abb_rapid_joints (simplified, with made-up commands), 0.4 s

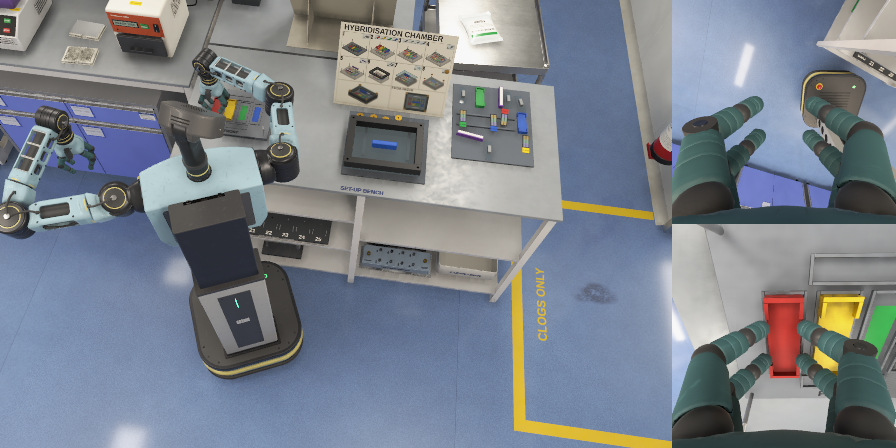R joints 80 17 -81 64 -101 91 -20, 570 -90 40, 0 0 -100, -41 -91 0, 24, tips 19 -21 131, 19 20 131, -19 20 131, -19 -20 131. L joints 117 94 -100 127 -81 105 -56, 338 370 161, 0 0 -100, 0 -100 0, 38, tips 19 27 131, 19 -27 131, -19 -27 131, -19 27 131. Torso joints 663. Base. Camera -875 -74 1660, 46 -16 -88, -29 -96 3
T_ROB_R: MoveAbsJ [80.4,17.2,-81.2,64.0,-100.8,91.2,-19.6], v10, fine, tool0;
T_ROB_R: g_MoveTo 24.5;
T_ROB_R: Set_thumb [18.6,-20.9,130.9];
T_ROB_R: Set_index [18.6,19.8,131.0];
T_ROB_R: Set_middle [-18.6,20.0,130.6];
T_ROB_R: Set_ring [-18.6,-20.3,130.9];
T_ROB_L: MoveAbsJ [117.5,94.4,-100.2,127.5,-81.0,104.8,-55.5], v10, fine, tool0;
T_ROB_L: g_MoveTo 37.7;
T_ROB_L: Set_thumb [18.6,27.2,131.4];
T_ROB_L: Set_index [18.6,-26.7,131.3];
T_ROB_L: Set_middle [-18.6,-26.7,131.3];
T_ROB_L: Set_ring [-18.6,27.5,130.6];
Set_torso [663.5];
Set_base [0.0,0.0,0.0];

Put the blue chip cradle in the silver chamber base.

T_ROB_R: MoveAbsJ [81.4,17.6,-80.8,64.6,-100.2,92.4,-19.3], v10, fine, tool0;
T_ROB_R: g_MoveTo 29.0;
T_ROB_R: Set_thumb [18.6,-22.9,130.8];
T_ROB_R: Set_index [18.6,22.0,131.0];
T_ROB_R: Set_middle [-18.6,22.2,130.7];
T_ROB_R: Set_ring [-18.6,-22.8,130.4];
T_ROB_L: g_MoveTo 37.0;
T_ROB_L: Set_index [18.6,-27.3,131.0];
T_ROB_L: Set_middle [-18.6,-27.3,131.0];
T_ROB_L: Set_ring [-18.6,27.7,130.6];
Set_base [-0.1,-0.1,0.0];
